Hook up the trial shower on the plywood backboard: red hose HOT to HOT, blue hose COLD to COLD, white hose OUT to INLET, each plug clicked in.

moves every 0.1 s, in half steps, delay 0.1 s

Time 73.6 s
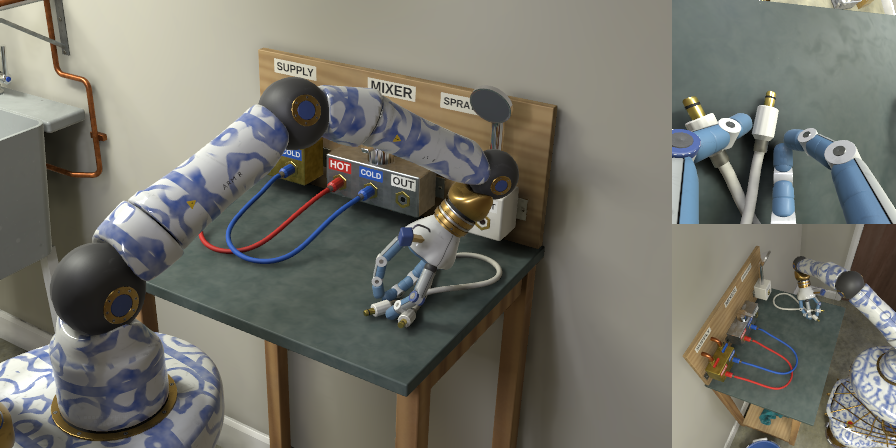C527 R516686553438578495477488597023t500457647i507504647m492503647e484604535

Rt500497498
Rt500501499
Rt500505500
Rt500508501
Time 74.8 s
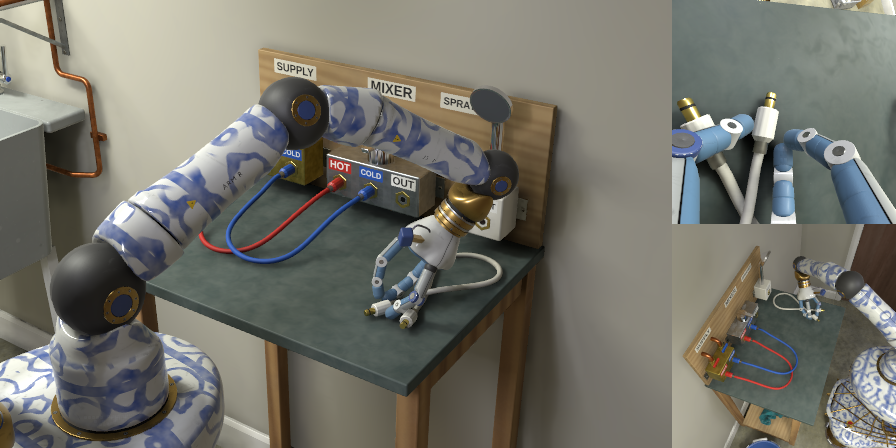C527 R516686552438578495477488597019t500463647i507504648m493503647e484604535

Rt500506499
Rt500506500
Rt500506500
R500502500t500505500
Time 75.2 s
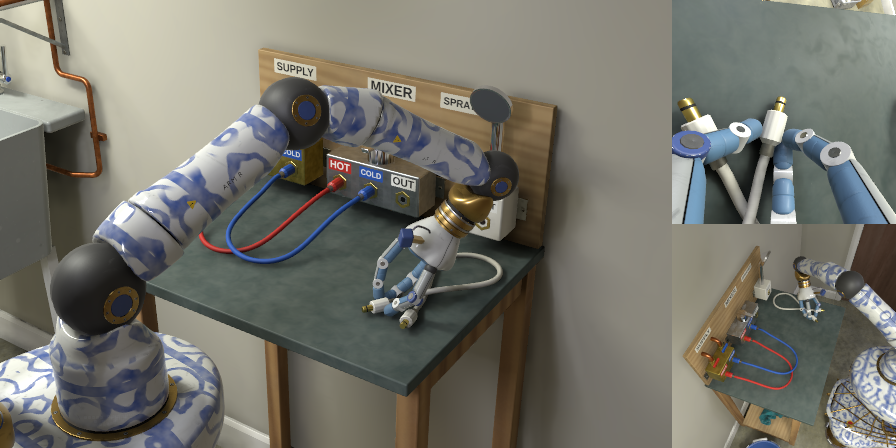C527 R516687552438578495477488597013t500471647i507503648m493503648e484604535

Rt500511496i482490489m517491489
Rt500525488i467481471m533482471
Rt500536477i458476450m542477450
Ri458477450
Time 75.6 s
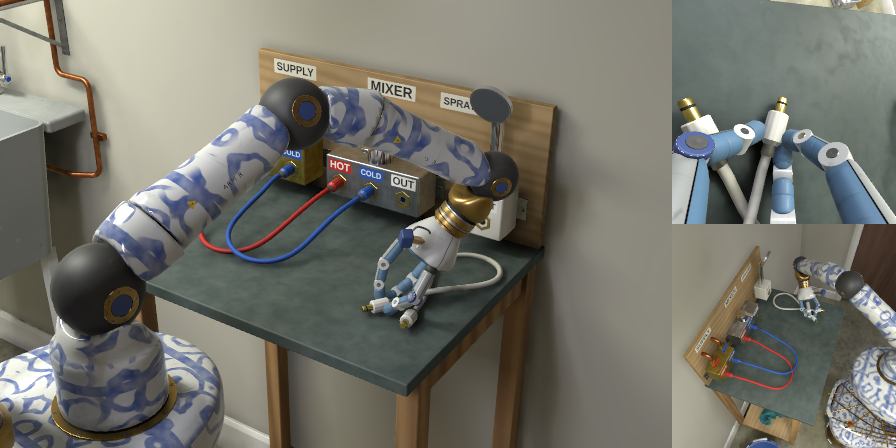C527 R516687552438578495477488597009t500473646i505501647m495501647e484604535

Rt500536478m542477451
Rt500535479i458477450
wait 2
R501474498500498500500
R500450496501496498500
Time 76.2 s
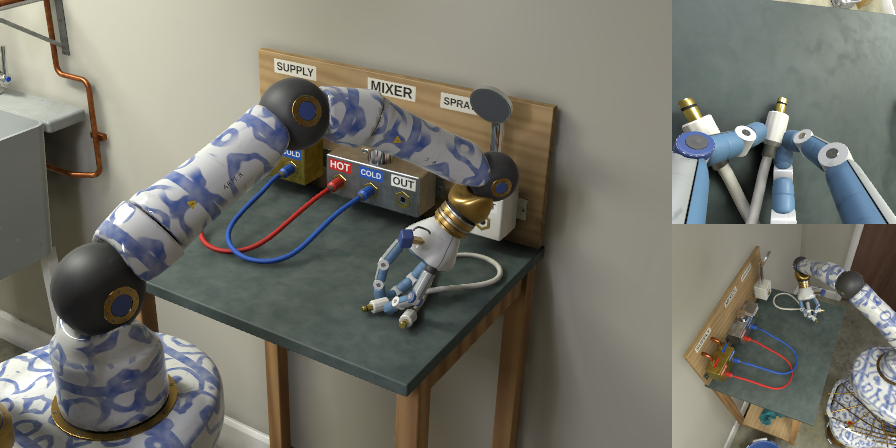C527 R516686552438578495477488596008t500475645i505502647m495502647e483603534

R498444493500484494500
R498450495497472490500e471472510
R498456495498466489500e465474515
R498460493499464487500
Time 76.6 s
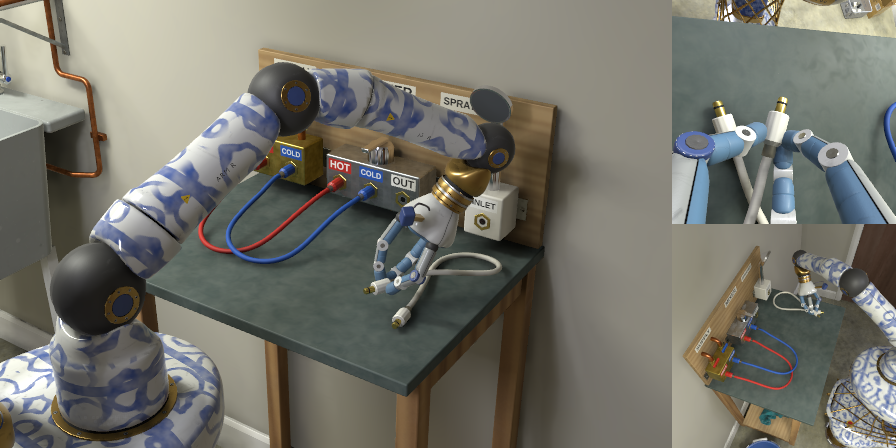C527 R516675551444581486462490592008t500475645i505502647m495502647e478597535

R499464491500464487500
R496466492500464487500
R497470490500464487500
R498472489498464489500
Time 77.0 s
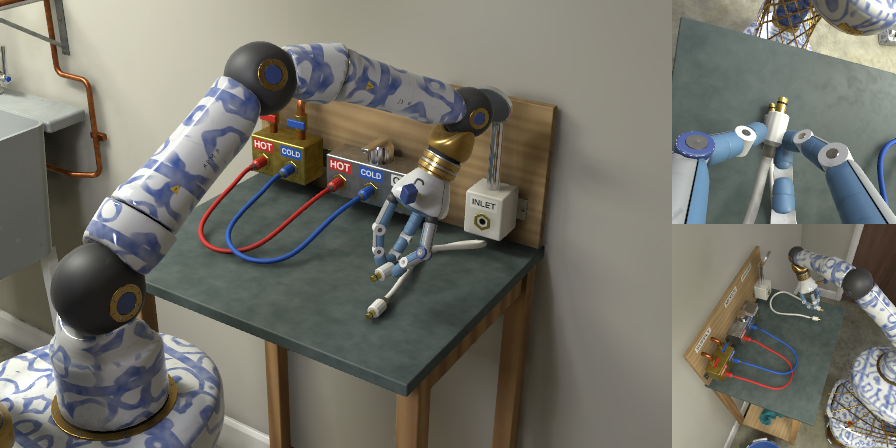C527 R516668549457586473438494579008t500475645i505502647m495502647e470589536

R500474489498464489500
R500474487500464489500
R499476485497464490500
R499478485497466490500
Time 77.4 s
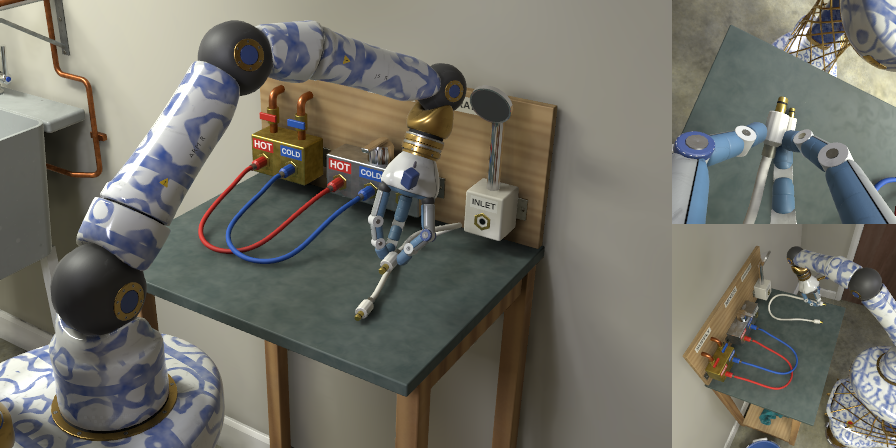C527 R517662546473589463419500559008t500475645i505502647m495502647e462583534

R501480485497466490500
R501480485495464490500
R500478487493464491500
R499478491493464491500
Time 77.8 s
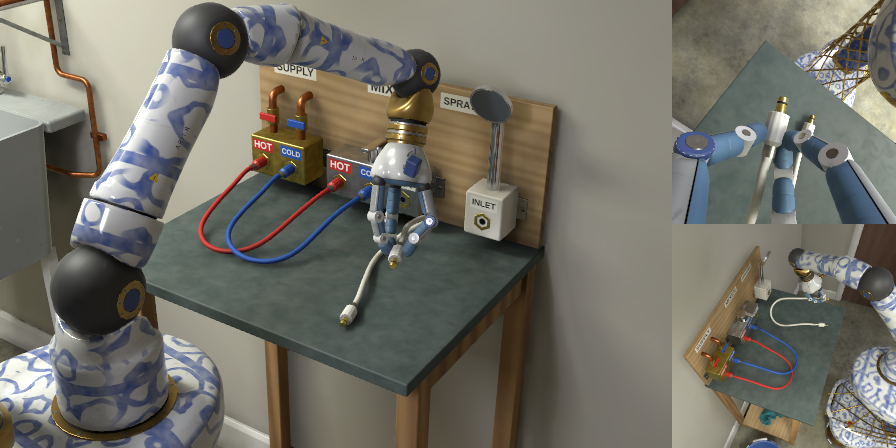C527 R517658542490589455407508536008t500475645i505502647m495502647e455577531

R497484501493464489500e460480494
R494490511493466489500
R489496517492466488500
R489500517492466488500
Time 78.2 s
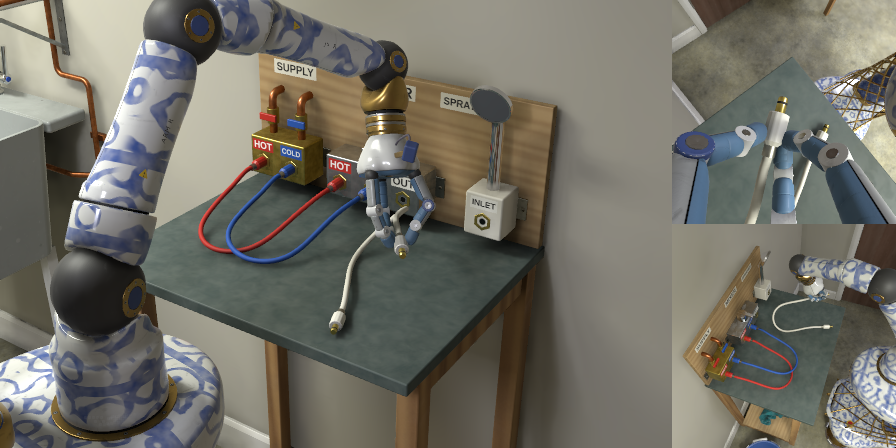C527 R517655543509586450402516510008t500475645i505502647m495502647e447573530

R489502519492466488500
R491504520492466488500
R491506518492466486500
R490508516491468484500
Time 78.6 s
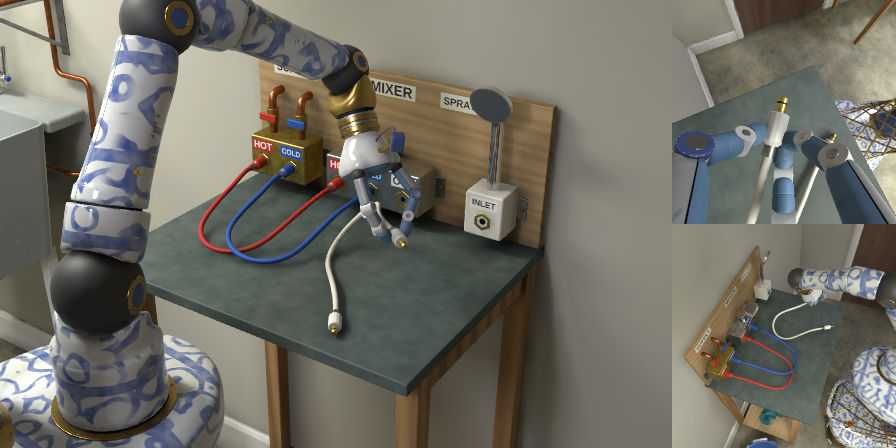C527 R516656547530581450405525483008t500475645i505502647m495502647e441571529

R490508516491468484500
R491508518493466485500
R491508518493466485500
R490508516493468485500
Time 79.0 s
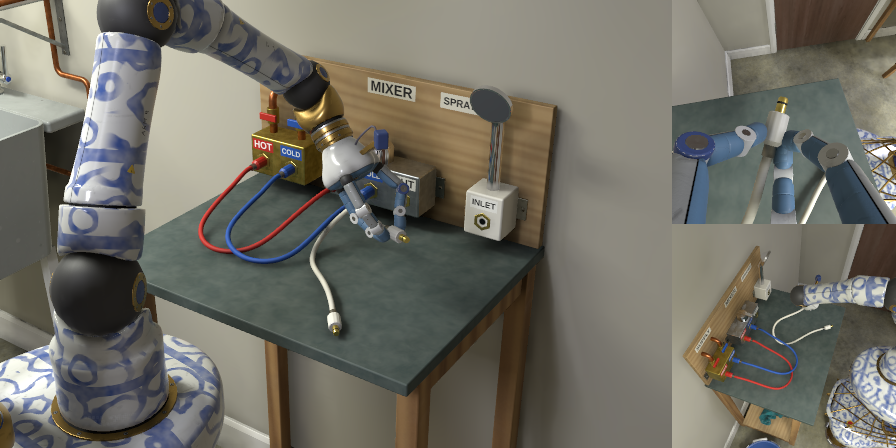C527 R514657551551574455415533459008t500475645i505502647m495502647e434569527

R492508516494468487500
R492508516494466487500
R492508516496464488500
R493510519496464488500e476494491
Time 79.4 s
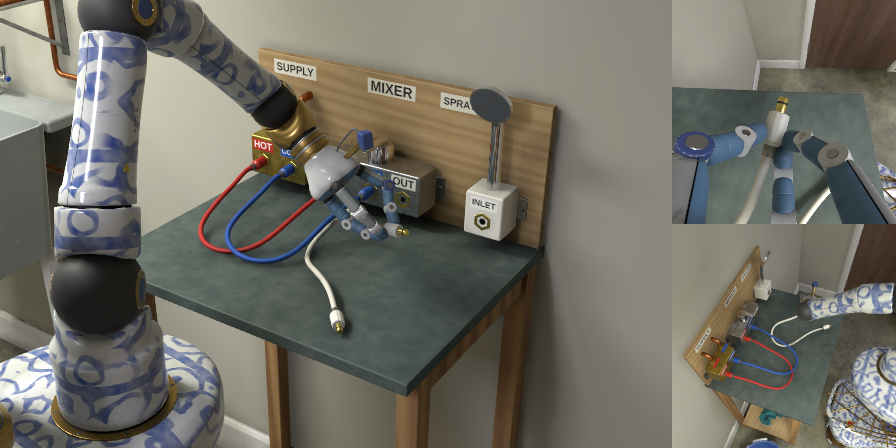C527 R513659554566566465430538440008t500475645i505502647m495502647e431568526

R494508517496464488500e477494494
R494508517497464490500
R496508518496464494500
R498508518495464496500
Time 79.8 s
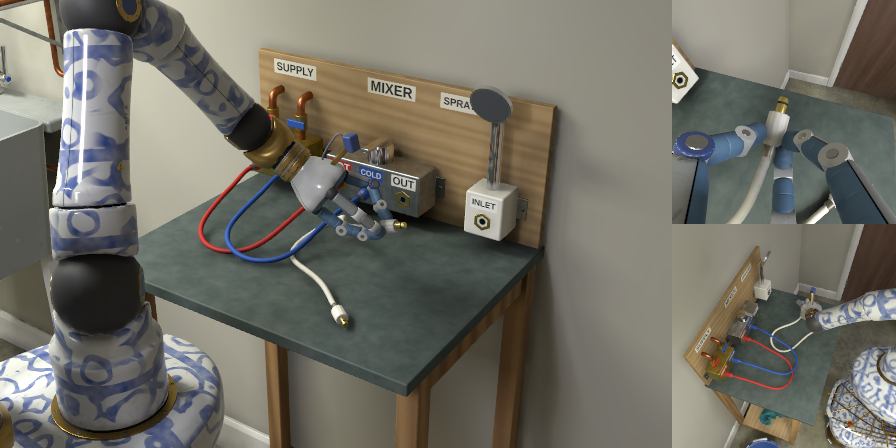C527 R512661559579559485454541421008t500475645i505502647m495502647e426566523

R496506518495464496500
R496506516494462498500
R498506518492462499500
R499506519491464501500
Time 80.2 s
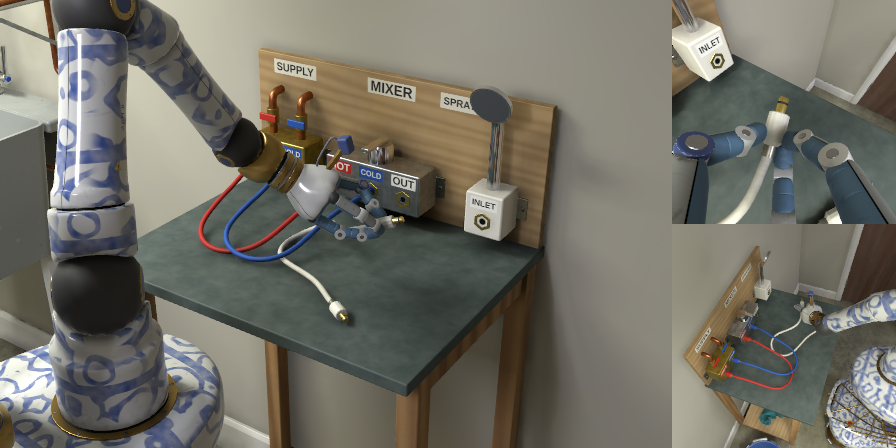C527 R511663563582558505478538410008t500475645i505502647m495502647e426564520

R499504519490464503500
R501504520488464504500
R501504520488464504500
R501504520486464503500
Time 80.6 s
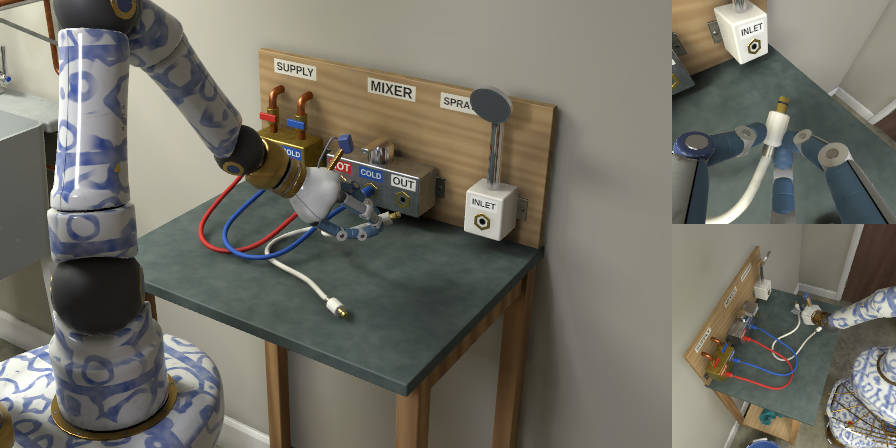C527 R511664568577560521502530405008t500475645i505502647m495502647e428563517

R502502518486466503500
R503502520483466505500
R502504522483466505500
R502504524482466504500
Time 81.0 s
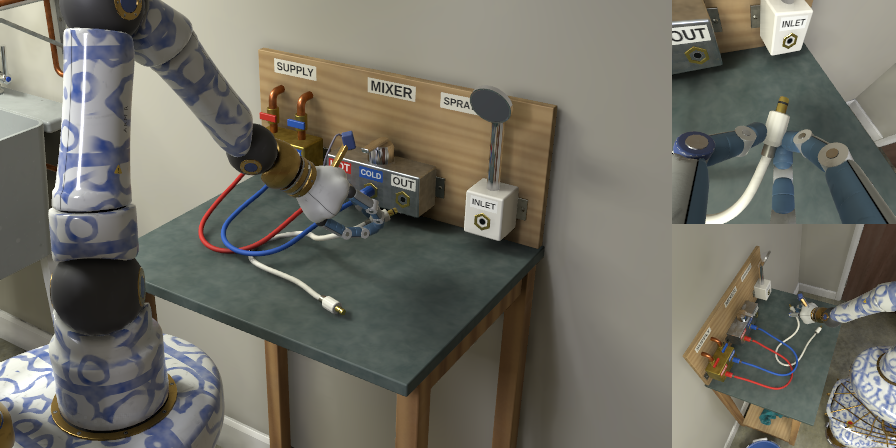C527 R511665573568566532526519405008t500475645i505502647m495502647e430563516

R504504525480468503500
R506504525480468501500
R505504527480468501500
R504504529478470501500
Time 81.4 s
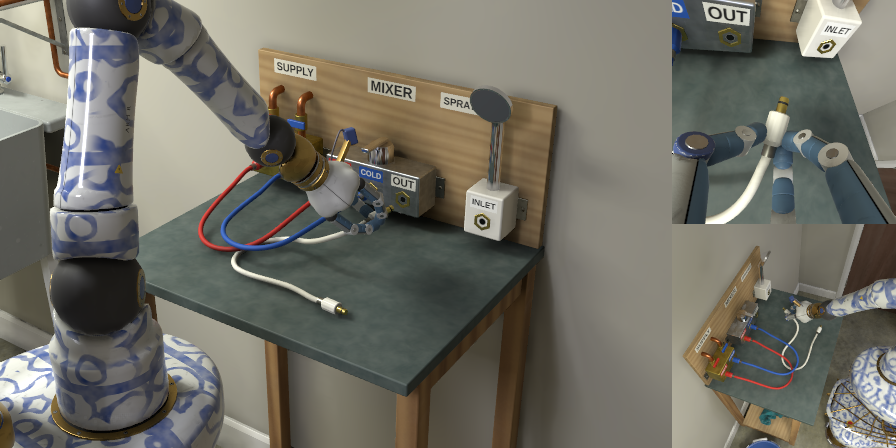C527 R512667579559572537548506412008t500475645i505502647m495502647e432564519

R505506534477470498500
R508508535479470499500
R515514542482476498500
R517518551486480497500
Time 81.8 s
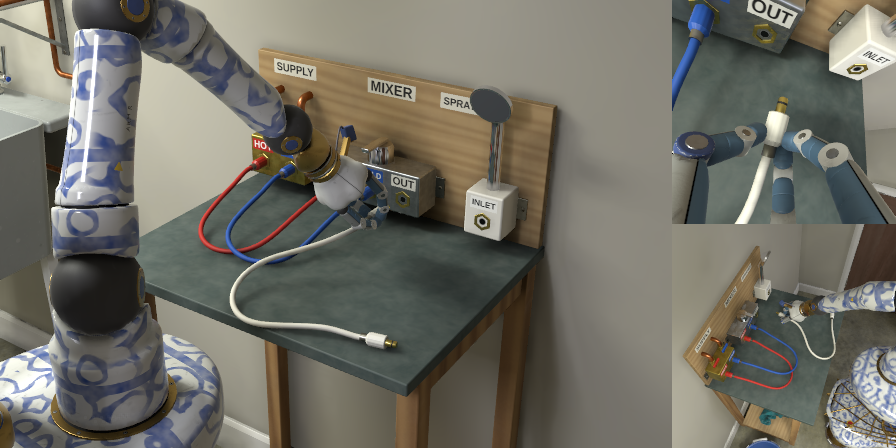C527 R513669585552577537564494423008t500475645i505502647m495502647e431567525

R520520556492488497500
R523518553
R519514546500500500500
R515510535
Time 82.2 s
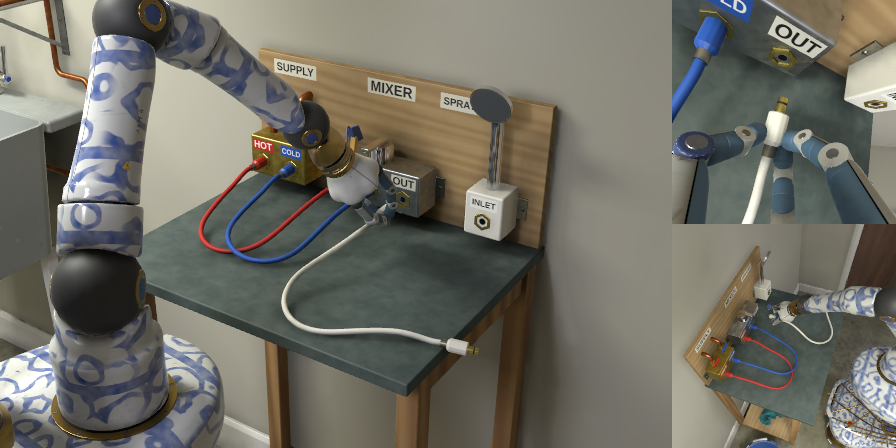C527 R518673596550579536570487430008t500475645i505502647m495502647e434574536

R510504519
R504500506
hold
hold
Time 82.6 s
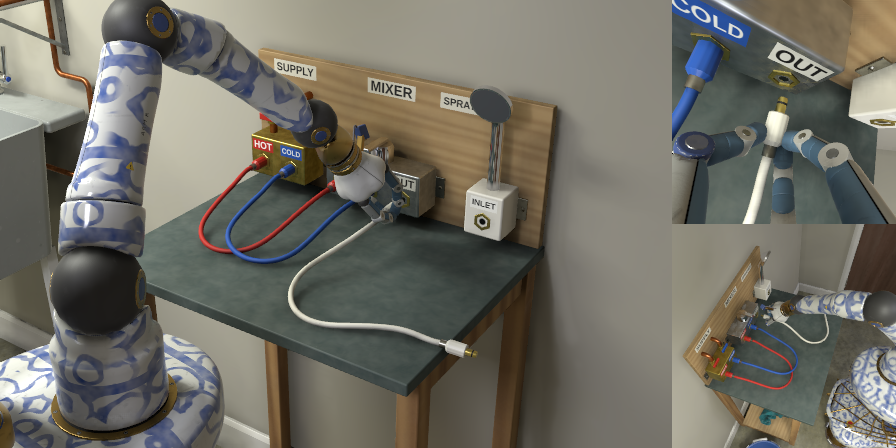C527 R520675601550579536570487430008t500475645i505502647m495502647e434577540

R501502509497502503500
R501500520494502504500
R503498520495502502500
R508498514
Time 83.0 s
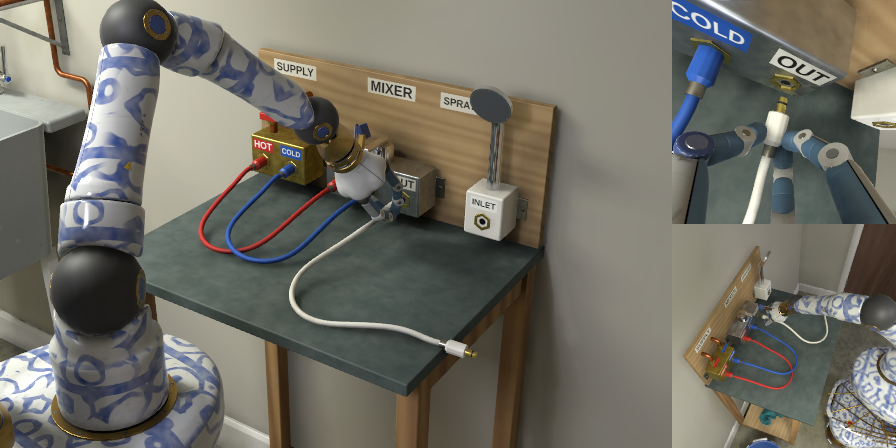C527 R520675603549581533570487429008t500475645i505502647m495502647e432581545

R507500509
R505500508
R505500508
R505498508
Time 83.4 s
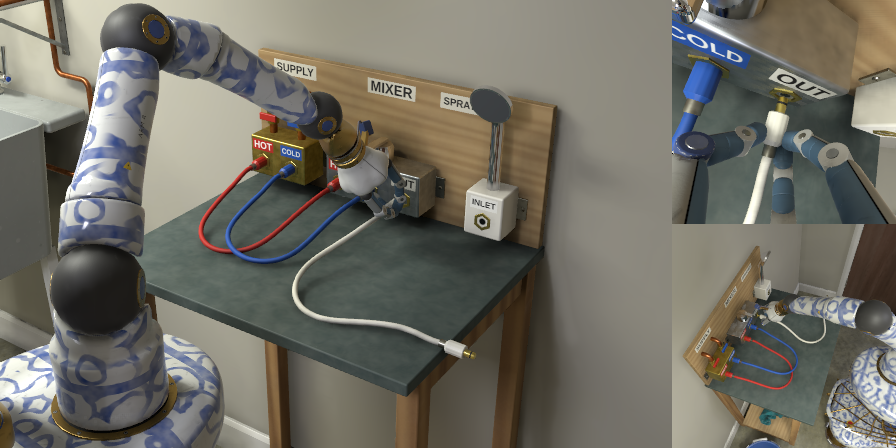C527 R521675605549581533569487429008t500475645i505502647m495502647e432582546

R505498508
R506498507
R502500505
Rm542477450
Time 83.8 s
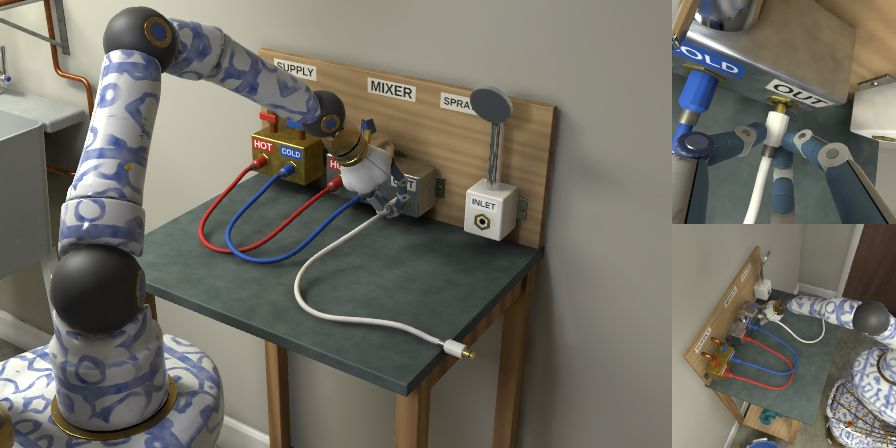C527 R523675607549581533569487429008t500475645i504502647m495502647e433584547

hold
hold
R507500509
R512500515
R516502521
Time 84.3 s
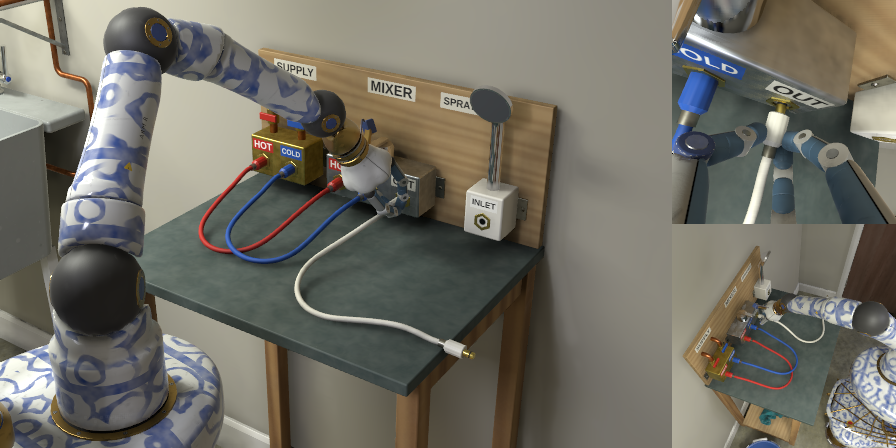C527 R523675607549581533569487429008t500475645i504502647m495502647e433585548

R517502519
R518502520
R521504523
R520502522
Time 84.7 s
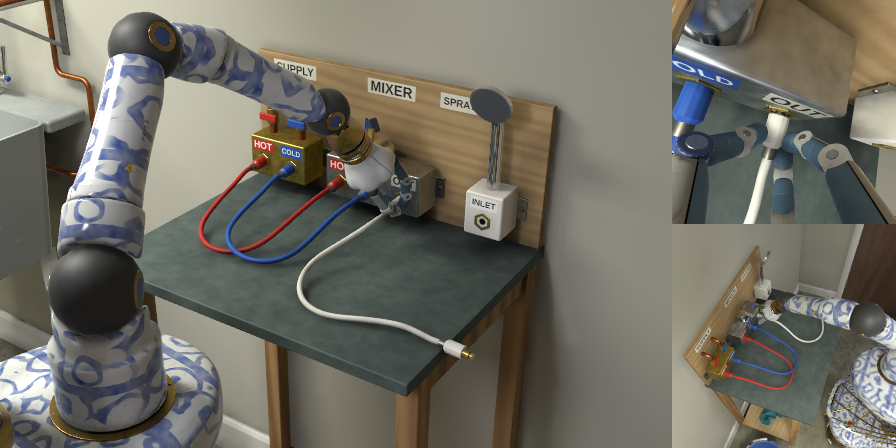C527 R524675609548582532570487430008t500476644i503503647m494503647e434586550

hold
hold
R505502504
R495500496
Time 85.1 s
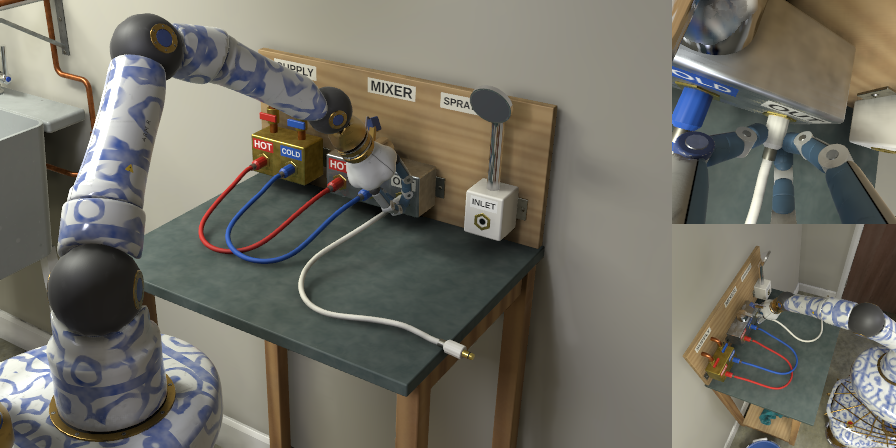C527 R525675609548581533570487430008t500476644i503503647m494503647e434586549

R496500494
Rt500533480
R497500497
hold
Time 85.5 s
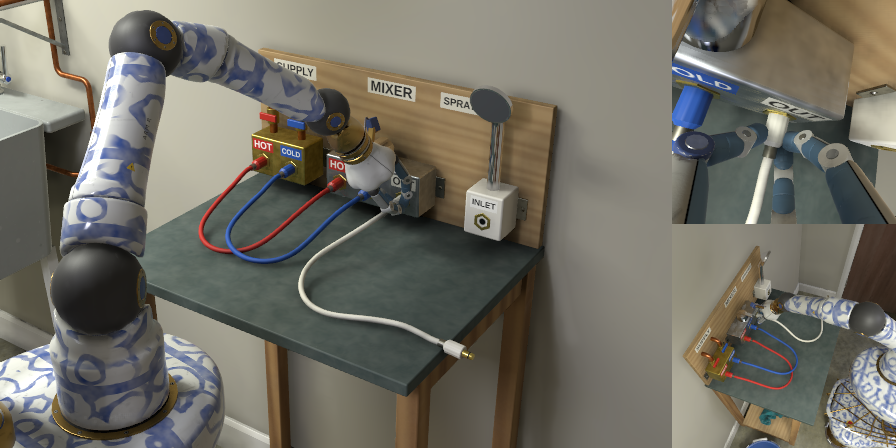C527 R524675609549581533569487429007t500476645i504503647m495503647e434585549

Rt500516492i469482470m532482471
Rt500480499i503501499m498501499
Rt500478499
Rt500477499
Rt500492501
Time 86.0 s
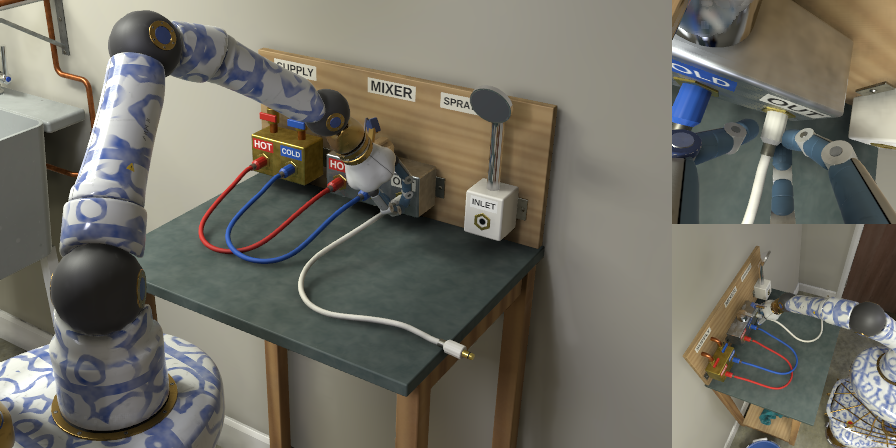C527 R524675609549581533569487429023t500457644i508504647m493503646e433585549

Rt500504502i498500499m500501500
Rt500509502i497499499
Rt500507501i497498499
Rt500504500i496497498
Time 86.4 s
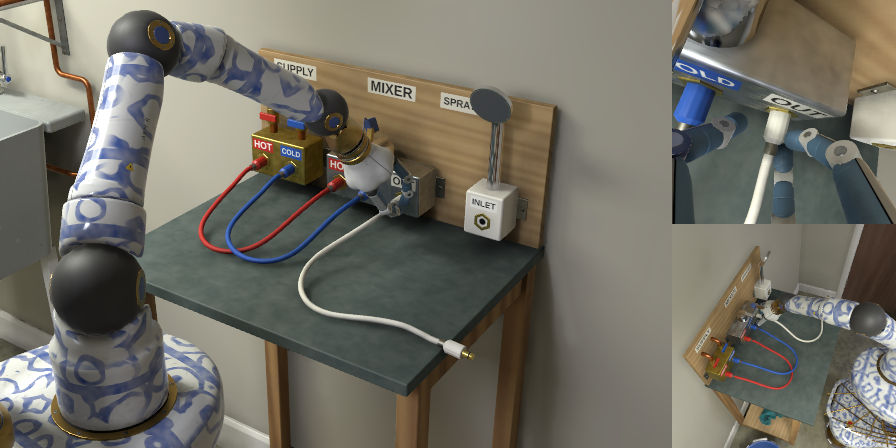C527 R524675609549581533569487429023t500458646i507505647m493504646e433585549

hold
Ri497497498
R500500500i497496498
hold
R499496497
R491478484i498497498
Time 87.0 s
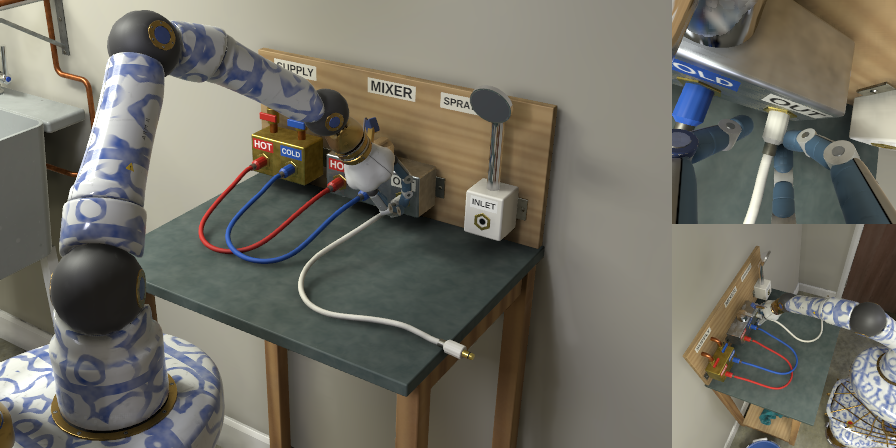C527 R524675608549581533569487429021t500461646i507503647m492504647e433585548

R480458467i498498498
R470442453t500500501i500501500
R465434444t500499501i501502501
R463432439499500502500t500498501i501502501
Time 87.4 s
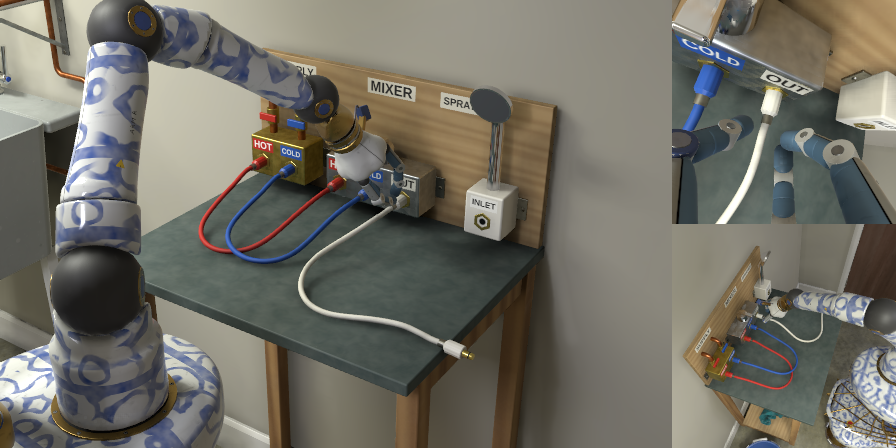C527 R519665601549581533569487429020t500461646i506502646m492504647e429578542

R463436439i500502501e451460442
R466444447e444476454
R469452457i500501500e450484462
R482470474
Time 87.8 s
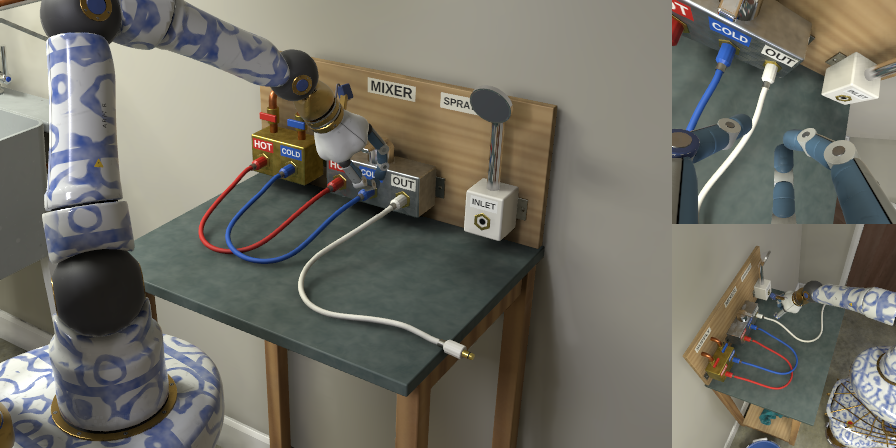C527 R511651588548581534570487430023t500459647i507504647m492504647e417568527

R495488490
hold
hold
hold
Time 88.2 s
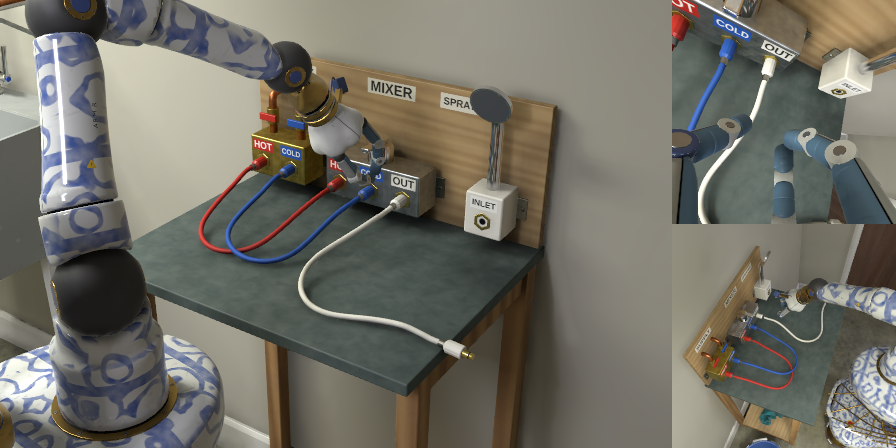C527 R510650587549581533570487429023t500459647i507504647m492504647e416568526

R502502501502502501500
R509506503506504502500
R519510505512508502500
R532516505516514502500
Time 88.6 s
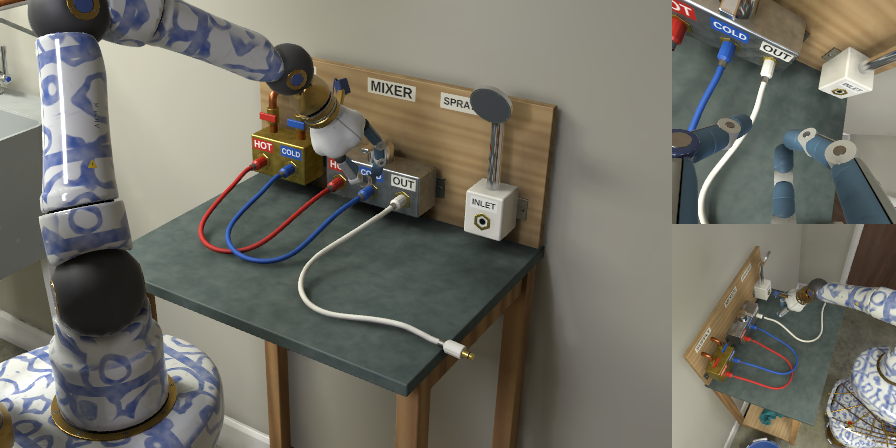C527 R512651588549580535567491427023t500459647i507504647m492504647e418568527

R542520503523518502500e534502511
R553522494526526503500
R566524482529534502500
R576526466530542500500
